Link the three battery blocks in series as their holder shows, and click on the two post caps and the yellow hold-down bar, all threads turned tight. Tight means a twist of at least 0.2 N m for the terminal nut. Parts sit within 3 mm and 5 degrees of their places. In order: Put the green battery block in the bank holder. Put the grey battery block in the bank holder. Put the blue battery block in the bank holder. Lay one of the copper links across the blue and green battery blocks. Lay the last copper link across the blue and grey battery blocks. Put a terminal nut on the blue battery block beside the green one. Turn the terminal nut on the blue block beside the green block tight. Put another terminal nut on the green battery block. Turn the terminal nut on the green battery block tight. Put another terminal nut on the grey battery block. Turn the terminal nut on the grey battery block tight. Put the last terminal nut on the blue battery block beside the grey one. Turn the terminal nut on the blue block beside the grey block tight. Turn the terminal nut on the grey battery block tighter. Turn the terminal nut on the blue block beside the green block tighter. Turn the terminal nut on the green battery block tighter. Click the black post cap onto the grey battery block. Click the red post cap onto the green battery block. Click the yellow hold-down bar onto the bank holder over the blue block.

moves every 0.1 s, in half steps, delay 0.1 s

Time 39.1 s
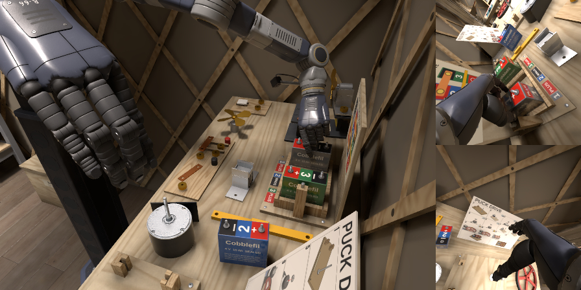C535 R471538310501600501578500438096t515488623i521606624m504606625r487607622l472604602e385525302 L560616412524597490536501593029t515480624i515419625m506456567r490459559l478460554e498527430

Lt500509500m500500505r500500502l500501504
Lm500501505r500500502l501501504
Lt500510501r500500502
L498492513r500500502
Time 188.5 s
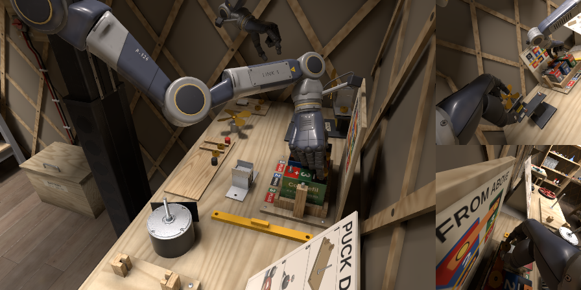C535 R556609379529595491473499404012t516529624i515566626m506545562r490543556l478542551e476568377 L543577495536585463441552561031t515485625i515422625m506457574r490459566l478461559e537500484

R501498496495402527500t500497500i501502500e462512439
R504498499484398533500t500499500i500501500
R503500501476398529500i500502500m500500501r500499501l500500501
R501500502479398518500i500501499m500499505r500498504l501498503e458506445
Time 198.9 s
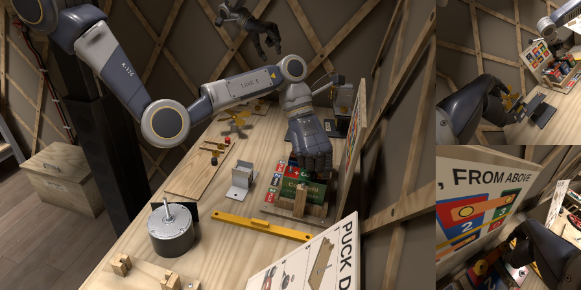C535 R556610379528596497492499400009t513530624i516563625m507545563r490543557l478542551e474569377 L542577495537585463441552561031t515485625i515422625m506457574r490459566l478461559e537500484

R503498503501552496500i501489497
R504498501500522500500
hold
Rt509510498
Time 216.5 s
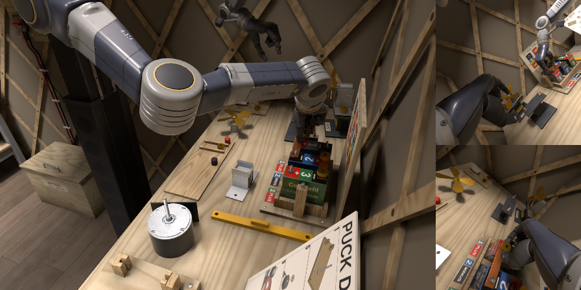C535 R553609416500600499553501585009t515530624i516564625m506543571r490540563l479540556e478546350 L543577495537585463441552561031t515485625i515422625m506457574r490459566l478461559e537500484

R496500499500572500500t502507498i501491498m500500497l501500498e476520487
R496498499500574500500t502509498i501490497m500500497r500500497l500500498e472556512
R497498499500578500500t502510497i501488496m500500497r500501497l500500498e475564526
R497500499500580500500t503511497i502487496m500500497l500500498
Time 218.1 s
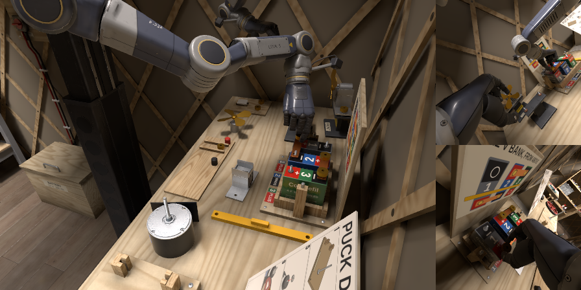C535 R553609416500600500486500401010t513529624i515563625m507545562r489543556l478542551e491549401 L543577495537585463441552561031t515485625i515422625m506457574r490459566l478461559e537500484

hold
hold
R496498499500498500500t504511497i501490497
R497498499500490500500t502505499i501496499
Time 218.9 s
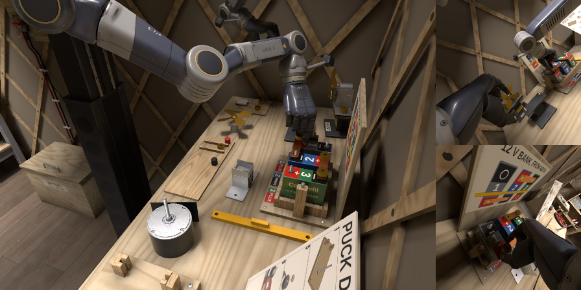C535 R554609416500600500530500405014t515526624i515565625m507545562r489543556l478542551e488556388 L543577495536585463441552561031t515485625i515422625m506457574r490459566l478461559e537500484

R491500499501388502500i500502500e460528391
R494500500500386500500e457516394
R496500501500386500500
R496498501503386501500i500501500m500499503r500499502l500499501e456496409
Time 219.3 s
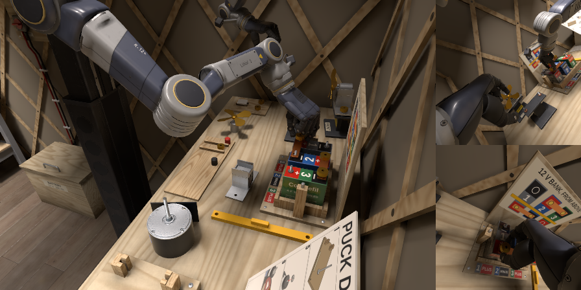C535 R553609415499600499592500461016t515525624i515567625m507545562r489543556l478542551e478560365 L543577495537585463441552561031t515485625i515422625m506457574r490459566l478461559e538500484

R496498501503394501500m500499506r500498504
R497498499502404499500m500498507r500499503l501498505e478474438
R497498499502412499500r500499506l501499503
R499496498503420501500m500499503l501499506
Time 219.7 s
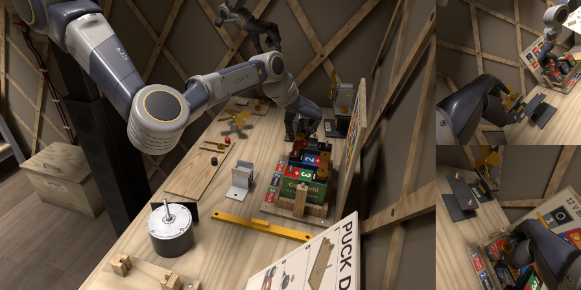C535 R552609416499600499594501535015t515525624i515568625m507543569r490541561l478540554e472555351 L543577495537585463441552561031t515485625i515422625m506457574r490459566l478461559e537500484

R501496497503426501500m500500502r500499505
R501498497502428499500m500500502r500500502l501499503e518472498
R500498500502426499500
R500496500502426499500m500501502
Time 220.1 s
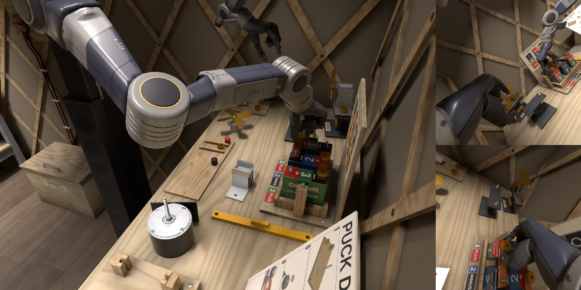C535 R553609415499600499561501579015t515525624i515568625m507542572r490540565l479539559e476550350 L543577495537585463441552561031t515485625i515422625m506457574r490459566l478461559e538500484

R498496501502426499500
R498498501500426500500r500500501l500500501
R496498501500436500500m499501501
R496498501502464499500e528484531
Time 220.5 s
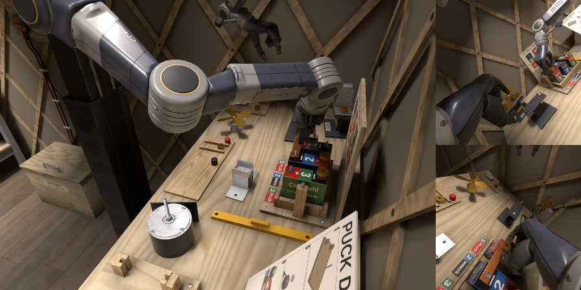C535 R553609416499600500512500599016t515525624i515568625m507543573r490540566l479539559e483548360 L543577495537585463441552561031t515485625i515422625m506457574r490459566l478461559e538500484

R497498499502488499500
Rm500500501
hold
hold
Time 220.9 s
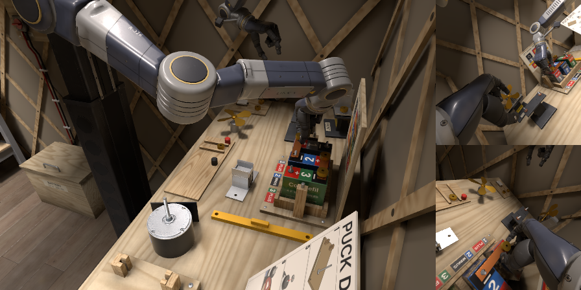C535 R553609416499600501507500600016t515525624i515568625m506543574r490540566l479539559e485547360 L543577495537585463441552561031t515485625i515422625m506457574r490459566l478461559e538500484

R496500501t500501500i500498500
Rt500504500i500495500
R496498501500502500500t500504500i500495500
R497498499500506500500t500504500i500495500
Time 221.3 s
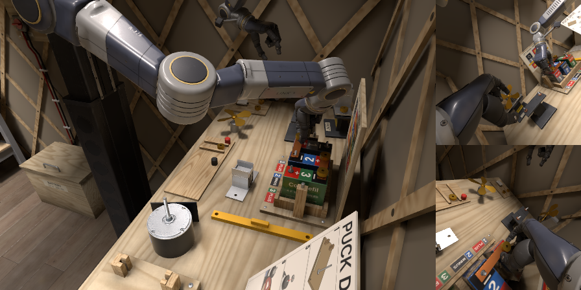C535 R553609416499600500507500600012t515528624i515565626m506543574r490540566l479539559e485547360 L543577495537585463441552561031t515485625i515422625m506457574r490459566l478461559e538500484

R497498499500512500500t500501500i500498499
R497498499499522498500t501505499i501493498m500500499r500500499l500500499
R497500497499546498500t501510497i501489496m500500497r500500497l501500497
R497500497500568500500t502513496i502487496e463510454
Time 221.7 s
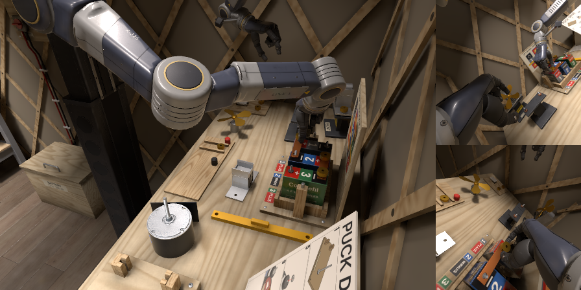C535 R553609416500600500527500596010t515529624i515564625m506544573r490540565l479539558e481549356 L543577495537585463441552561031t515485625i515422625m506457574r490459566l478461559e537500484

R497498497500578500500m500500497r500500497l501501497
R495498498500578500500m500500497r500500497l501501497e468518475
R496498499500576500500t501511497m500500497e466544499
R496498499500578500500m500500497r500500497l500500498
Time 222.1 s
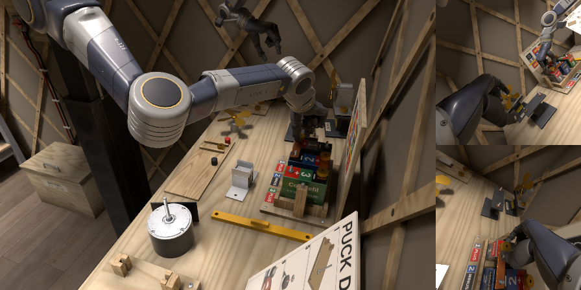C535 R553609416499600500576500565009t514530624i516564625m506544569r490540561l479540554e473554350 L543577495537585463441552561031t515485625i515422625m506457574r490459566l478461559e538500484

R496498499500578500500
R496500499498580501500t503511497m500500497r500501497l500500498
R497500499498590501500
R497498499498600501500m500500497r500501498l500501498
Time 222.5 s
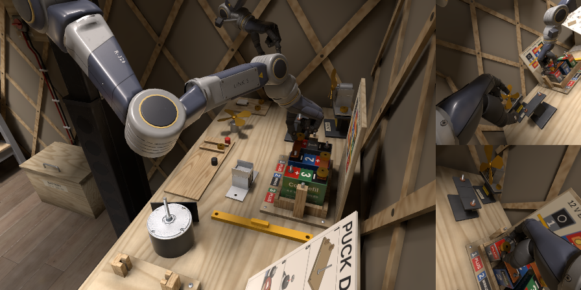C535 R553609416499600500600501508009t514529624i516563625m506544566r490541558l479540552e471561356 L543577495537585463441552561031t515485625i515422625m506457574r490459566l478461559e538500484

R497498499498606501500e539512575
R498500501498610501500
R498498501498614501500t503512497m500501498r500501499l500501499e554486600
R496498501498614501500
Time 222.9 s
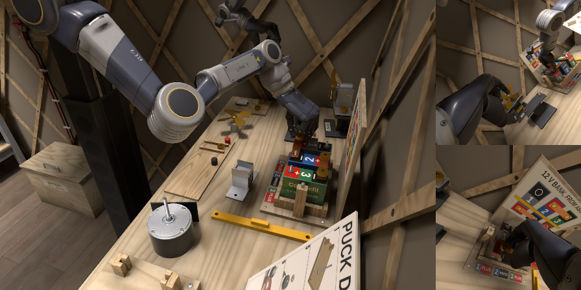C535 R553609416500600501574501432010t514528624i516563625m506544564r490541557l478541551e480562374 L543577495537585463441552561031t515485625i515422625m506457574r490459566l478461559e537500484

R497498499498610501500e551460605
R497498499499606503500
R498498501499594503500
R496498501499578503500t505513497i501490498r500501499
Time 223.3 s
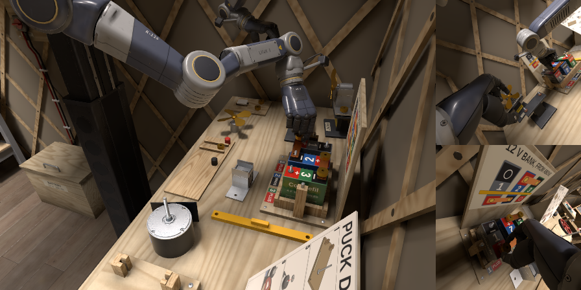C535 R553609416500600500505500400010t513528624i516562625m506545562r490542556l478541550e489553396 L543577495537585463441552561031t515485625i515422625m506457574r490459566l478461559e537500484

R494498502501546502500t506514496i501490497
R494498500500516500500
hold
hold
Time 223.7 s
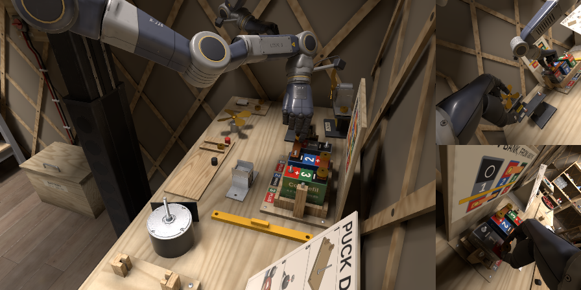C535 R553609416500600500484500401010t514529624i515563625m506545562r490543556l478542550e491549402 L543577495537585463441552561031t515485625i515422625m506457574r490459566l478461559e537500484

R496498499501498502500t504510498i501491498
R497498499501492502500t501504499i500497499
R497498499501464502500t500499500i500501500
R497498499501434502500t500498500i500502500e484536429
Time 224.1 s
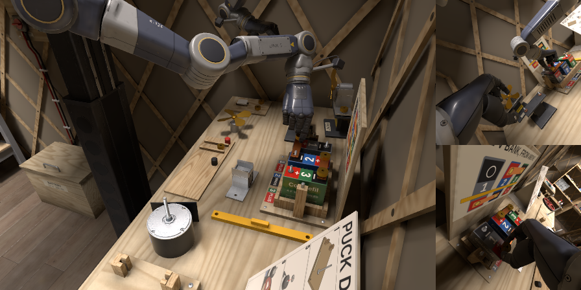C535 R553609416500600500497500400012t514528624i515564625m506545562r490543556l478542550e490552399 L543577495537585463441552561031t515485625i515422625m506457574r490459566l478461559e537500484

R493500498501412502500t500497500i500503500
R493500498501398502500i500502500
R494500500501390502500e460528395
R494498502503386501500
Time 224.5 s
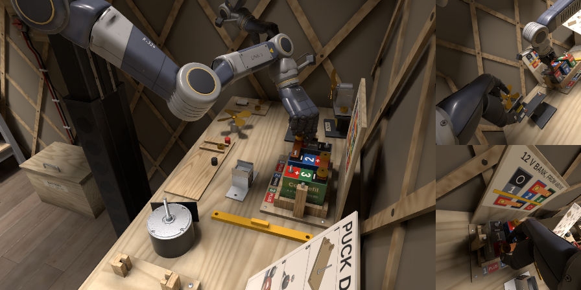C535 R553609415499600500566500425016t514525624i515567625m506545562r490543556l478542550e483560377 L543577495536585463441552561031t515485625i515422625m506457574r490459566l478461559e538500484

R494498502503386501500e452510398
R496498501502386499500t500501500i500501500m500499505r500499502l500500503
R497498499502394499500t501501500m500498507r500498506l500499503e464486421
R497498499502402499500m500498507r500499505l501498506
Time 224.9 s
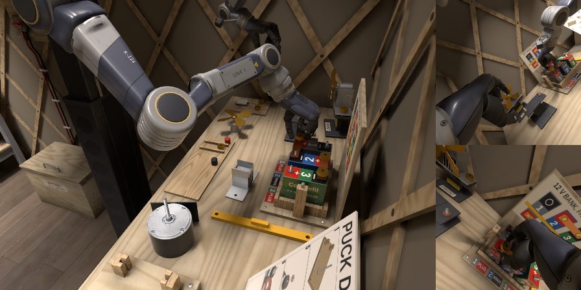C535 R552609416499600500600501500015t514525624i515568625m506543567r490542558l478541553e473560357 L543577495537585463441552561031t515485625i515422625m506457574r490459566l478461559e537500484

R500498500502410499500m500500504l500499504
R500498500502420499500m500501504r500500502l500500503
R499496498503426501500m500500502r500500502l500500502
R501496497503426501500m500500502
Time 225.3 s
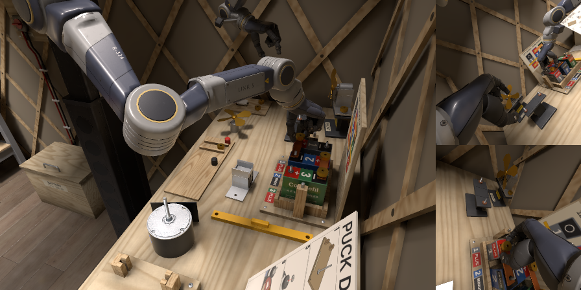C535 R552609416499600499581501559015t515526624i515569626m507543572r490541562l478540557e472554350 L543577495537585463441552561031t515485625i515422625m506457574r490459566l478461559e537500484

R502496499502424499500m500500502r500500502
R500498500502424499500l501500501
R498496501502424499500r500500502
R496496501502424499500
